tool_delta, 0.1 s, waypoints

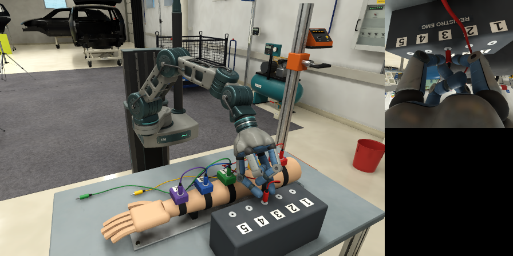R 193 385 475, 24 70 -67, 79 -54 -28, 0, tips 0 -25 157, 24 0 158, 0 -16 128, 24 0 98. Base. Camera 552, 0 42 91, 100 -1 0

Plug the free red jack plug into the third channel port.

R497505498503496496500t500499500i500500500m500498498r500500502 B500500499
